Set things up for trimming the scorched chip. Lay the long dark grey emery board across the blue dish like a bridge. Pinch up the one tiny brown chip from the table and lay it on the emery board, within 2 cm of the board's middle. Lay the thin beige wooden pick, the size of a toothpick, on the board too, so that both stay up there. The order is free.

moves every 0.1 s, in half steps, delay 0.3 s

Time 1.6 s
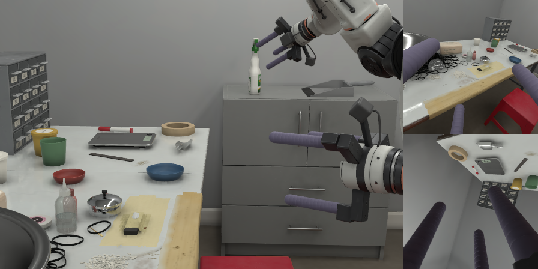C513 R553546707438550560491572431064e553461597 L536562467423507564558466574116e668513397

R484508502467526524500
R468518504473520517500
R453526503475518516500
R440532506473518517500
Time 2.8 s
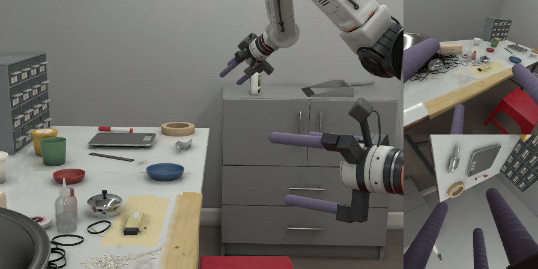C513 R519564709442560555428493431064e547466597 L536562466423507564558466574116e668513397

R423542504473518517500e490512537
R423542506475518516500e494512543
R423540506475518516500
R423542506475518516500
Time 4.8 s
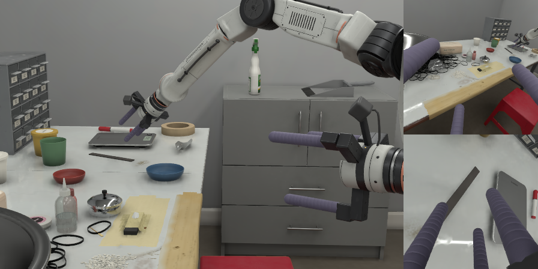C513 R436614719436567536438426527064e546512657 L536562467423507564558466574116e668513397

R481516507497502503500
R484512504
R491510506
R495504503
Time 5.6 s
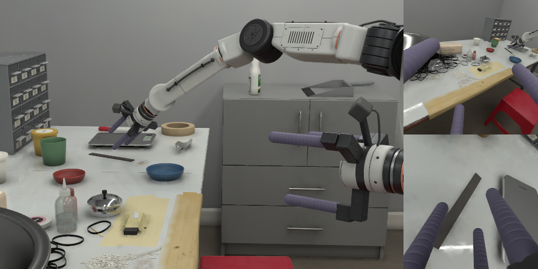C513 R428621722435567535441426532064e546530660 L536562467423507564558466574116e668513397

hold
R503504497500500500470
R503516495
R503526495
R503534495
R503532497
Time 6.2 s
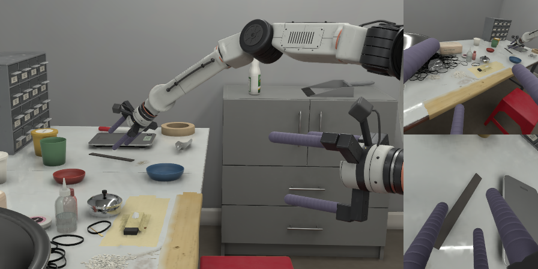C513 R428623722435567535441426531064e546532660 L536562467423507564558466574116e668513397

R503526497
R503514497
R505504497
R505502497
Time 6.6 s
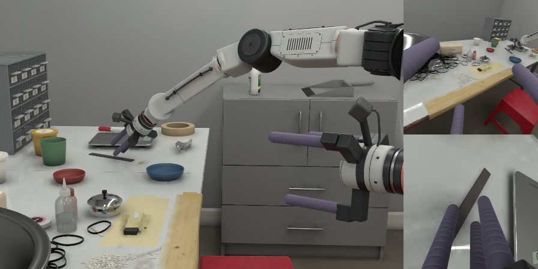C513 R428630721435567535440426532034e544539658 L536562467423507564558466574116e668513397

R503502497
R501502498
hold
hold
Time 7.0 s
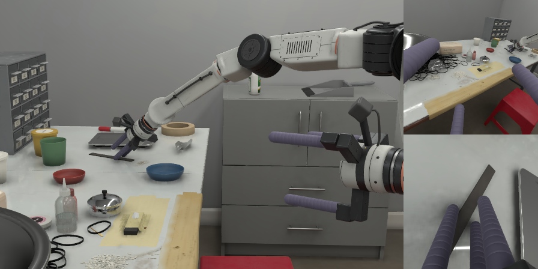C513 R428633721435567535441426531034e544541658 L536561467423507564558466574116e668513397

R503502497500500500489
R505502497
hold
hold
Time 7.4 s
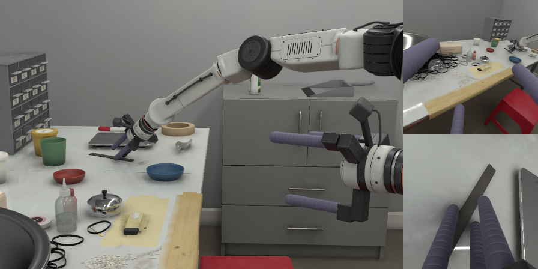C513 R428633721435567535441426531034e544541658 L536562467423507564558466574116e668513397

hold
R503498497500500500495
hold
R503500497
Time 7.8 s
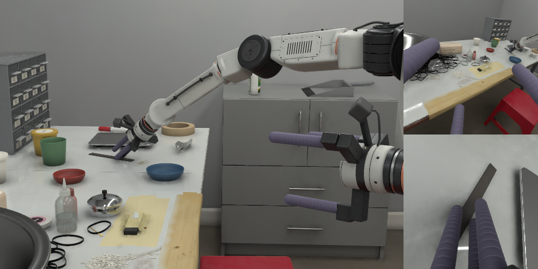C513 R428633721434567535441426531023e544541658 L536562467423507564558466574116e668513397

hold
hold
R503500497500500500506
hold
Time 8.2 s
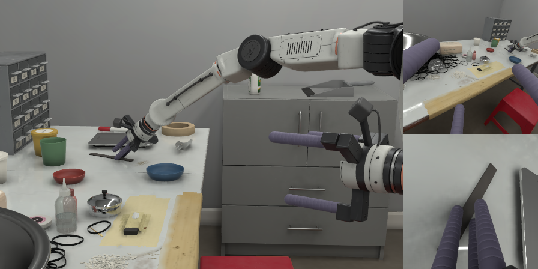C513 R428633721434567535441426531022e544541658 L536561467423507564558466574116e668513397

R509498494
R517498492
R526500488500498498500
R532500486498496499500
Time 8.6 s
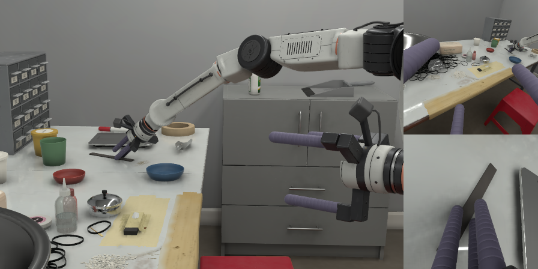C513 R428633721434567535441425531022e544540658 L536562467423507564558466574116e668513397

R536502485
R538504487500496498510
R540504486499496496500
R544504485499496496500
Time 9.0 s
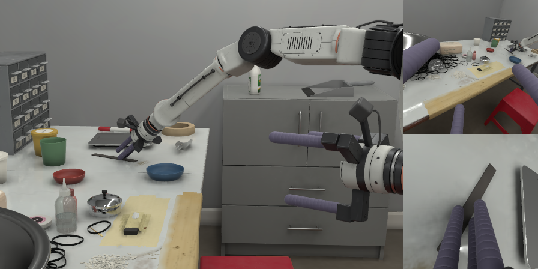C513 R433633719433566534441425530018e545531660 L536562467423507564558466574116e668513397

R551504482499496496496 L502498500
R559502480499496496500e501454498
R568502475499496496500e501452494
R574502472497494497500e510452500
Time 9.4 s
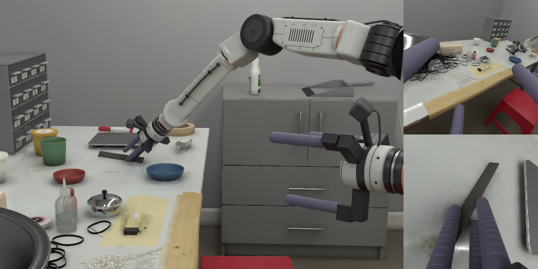C513 R440633716432567531440425528028e547522661 L536562467423507564558466574116e668513397

R578504475497494495500
R575504478497494495500
R573504480499494496500
R576504482499492496500
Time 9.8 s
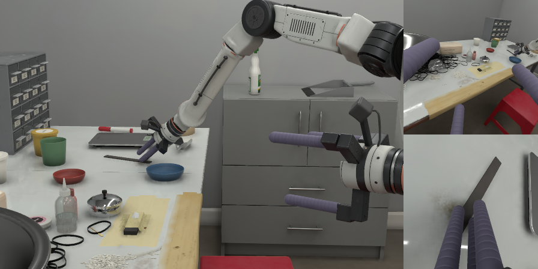C513 R454633710432567528438426526018e548511660 L536561466423507564558466574116e668513397

R576504484499494496500
R576504484499494496500
R577504486
R577504486499496496500
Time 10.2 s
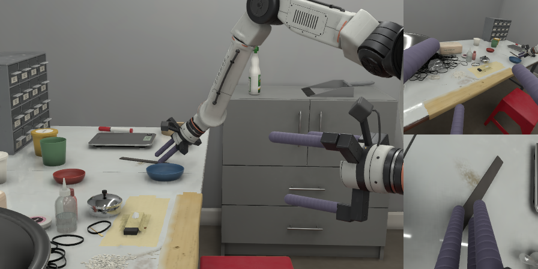C513 R470633706431569524436427523018e552503660 L536562467423507564558466574116e668513397

R573504487
R565504489499498496500
R555504491
R546504493
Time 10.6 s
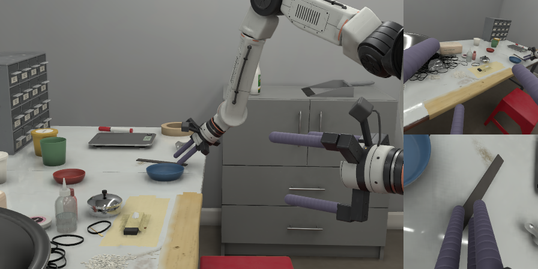C513 R485633703431569522434428521018e553498659 L536562467423507564558466574116e668513397

R536504495
R526504496500500498512
R516502498
R508502500500500498518
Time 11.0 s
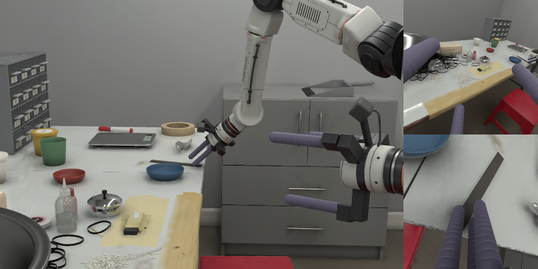C513 R495633701432570522433428521018e554496659 L536561467423507564558466574116e668513397

R506496501
R507492502500500498515
R510482498
R520478497
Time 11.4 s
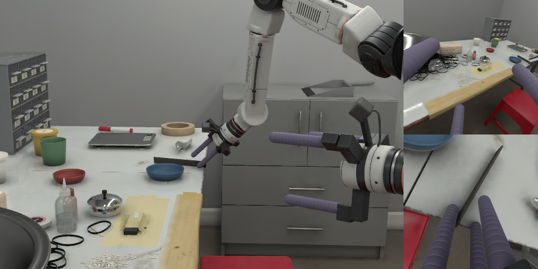C513 R498633700432570521433429521036e554495658 L536562466423507564558466574116e668513397

R529474491
R542476488
R540480488
R531486491
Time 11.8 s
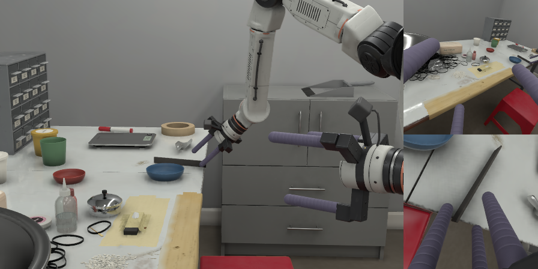C513 R501629700433571521432430521050e554491656 L536561467423507564558466574116e668513397

R517492494
R508496498
hold
hold
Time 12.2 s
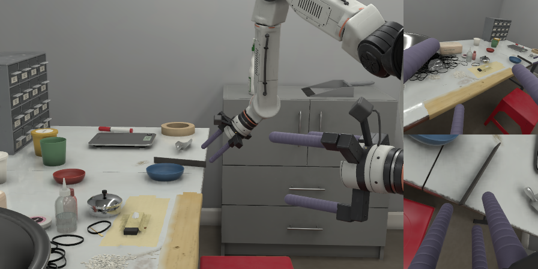C513 R508626697433571521432429521050e555487654 L536561467423507564558466574116e668513397

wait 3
R504496499
hold
hold
R488498503500500498486
R470500505499498496500
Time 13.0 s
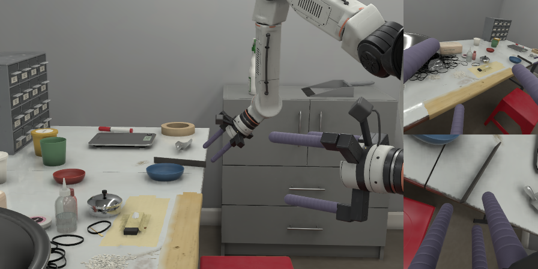C513 R509626697433571521432430521050e555487654 L536561467423507564558466574116e668513397

R452502505499498494500
R438504507499498494500
R432502510498496492500
R436502509498496492500
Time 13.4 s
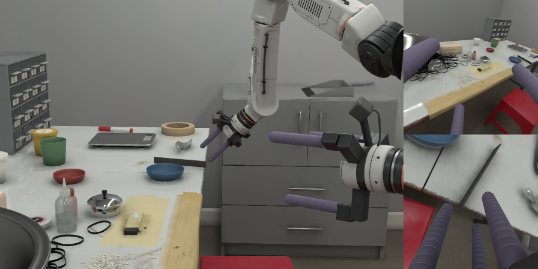C513 R504626698434572520431431521041e554488654 L536561467423507564558466574116e668513397

R444506507499498496500
R452512505500500498500
R460512503
R467510502
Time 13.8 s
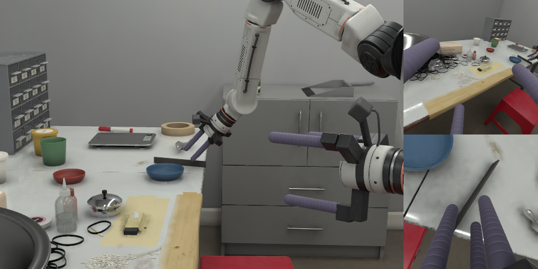C513 R489628700437576517427435520036e554491656 L536562467423507564558466574116e668513397

R481506496500500500500
R489500490
R493496487
R491492490
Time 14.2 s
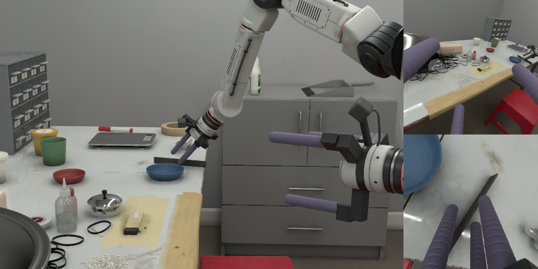C513 R480631701438577517426436520036e553495658 L536562467423507564558466574116e668513397

R484484500
R473478507500500498504
R465482510
R460488514497500497500e527522537
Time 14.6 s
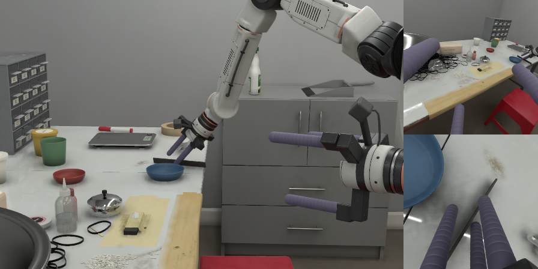C513 R477630699438577517426436520036e552495657 L536562467423507564558466574116e668513397

R461492516497500495500e533530543
R470492513e516522525
R481492509e497512503
R485492508501500498500e483506488
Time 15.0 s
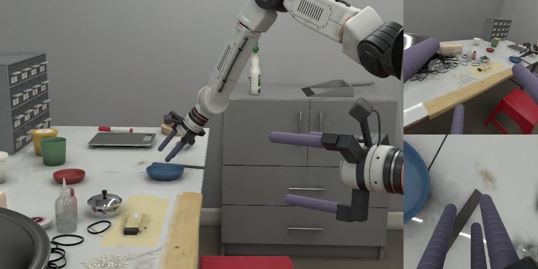C513 R469628701440579516424438521040e558499664 L536562467423507564558466574116e668513397

R486490510
R485492506500500498500
R488498503
R486496503
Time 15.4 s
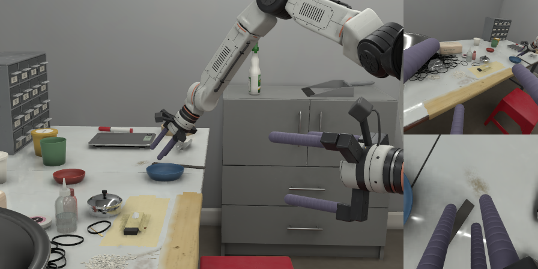C513 R464627704442580516423440521040e555500662 L536562467423507564558466574116e668513397

R487494505500500498500
R489494505
R488494503500500498500e467512465
R491496504e460516454
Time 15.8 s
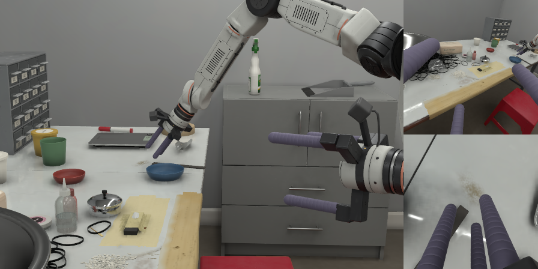C513 R460626705443580516422441522040e547501654 L535562467423507564558466574116e668513397

R494496508500500498500e451524440
R493496506e446532429
R487494499e453534433
R493496496e474522461
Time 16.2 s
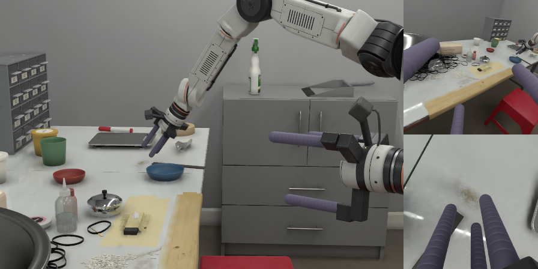C513 R457626706444582515421442522040e539504644 L536562467423507563558466574116e668513397

Re491510488
hold
hold
hold
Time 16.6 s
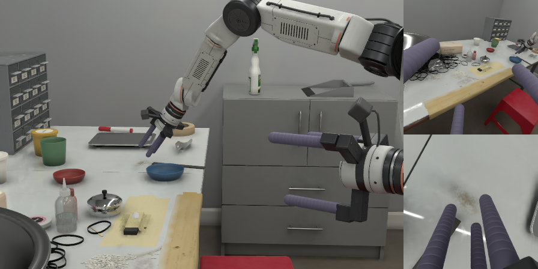C513 R455626706445582515421443522040e532509636 L535562467423507563558466574116e668513397

hold
hold
R501494498
hold
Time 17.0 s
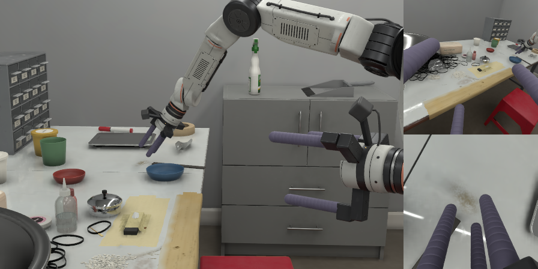C513 R455626706445582515421443522040e532509636 L536562467423507564558466574116e668513397

hold
hold
R502510501500502500470e492518494
R503524503e487534491
R501532504500502500500
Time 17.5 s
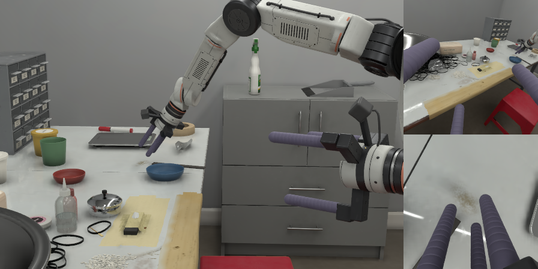C513 R455626706445582515421443522040e532509635 L536561467423507564558466574116e668513397

R500532502500504500500
R504522501
R506510499
R508502498
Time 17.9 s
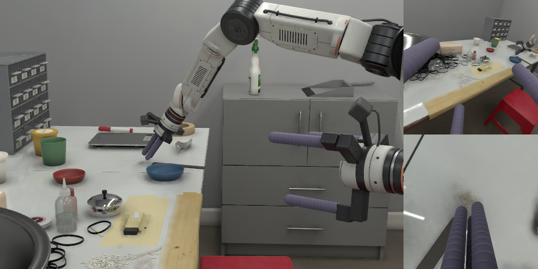C513 R455633707446582516421443524010e531516635 L535562467423507564558466574116e668513397

R512498497
R517498494
R523498492
R527498492
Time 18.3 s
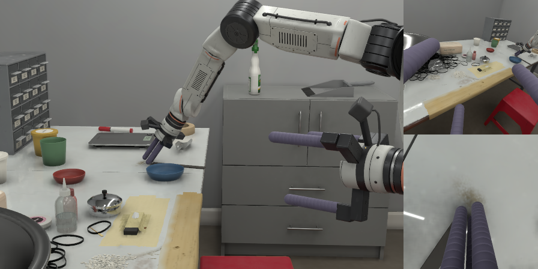C513 R456634707445582517421443524010e531516635 L536561467423507564558466574116e668513397

R531498491
R533498492
R531498491
R527498492
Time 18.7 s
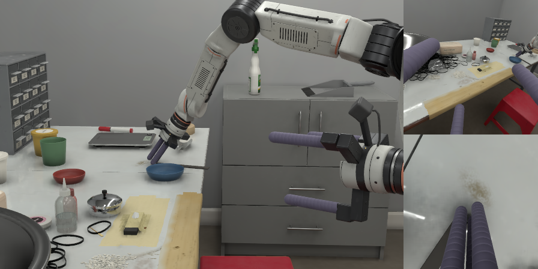C513 R461634705445582517422443524010e532512636 L536562467423507564558466574116e668513397

R525498492
R519498493
R511498495
R506498499
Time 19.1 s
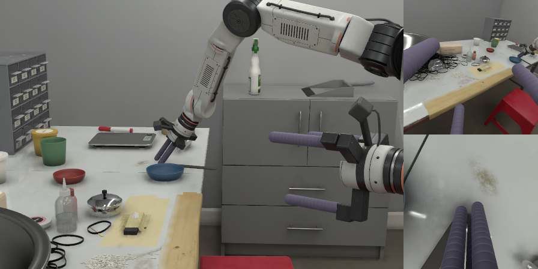C513 R467634704445582517422443524010e532509635 L536561467423507564558466574116e668513397

hold
hold
R504490499
R508480498500500502520
R527466492
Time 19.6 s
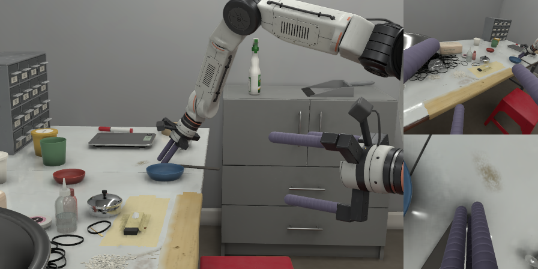C513 R468634703445582517421443524010e533508635 L536562467423507564558466574116e668513397

R550460484500500502540
R569470477501500506500
R582484474502500510500
R589492475503500512500
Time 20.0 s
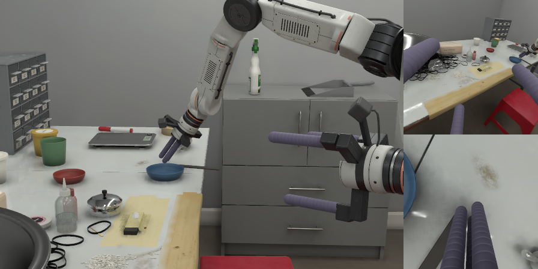C513 R472630702445582517422442524020e534501633 L535562467423507564558466574116e668513397

R590496474503500512500
R590498472503500512500
R586498473505500511500
R571496481504500509500
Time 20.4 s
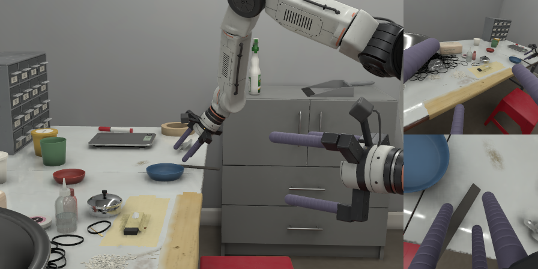C513 R490626697439577519426436523050e535495631 L536561467423507564558466574116e668513397

R552498485502498508500
R527500492
hold
R502498500
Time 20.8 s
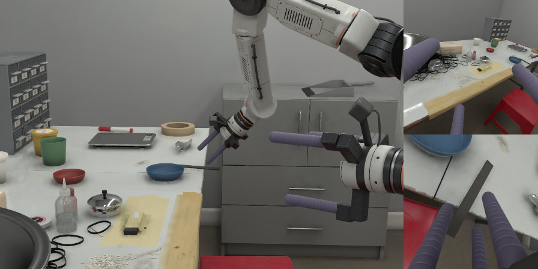C513 R507626691433571521432430521050e536495633 L536561467423507564558466574116e668513397

hold
hold
hold
hold
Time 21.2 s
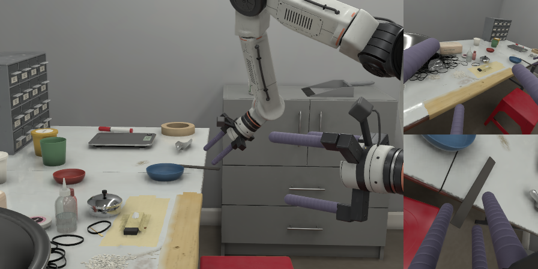C513 R509626691432571521432429520050e536495633 L536562467423507564558466574116e668513397

R502500501
hold
R502498500
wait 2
R502506501500498500485
R500516502
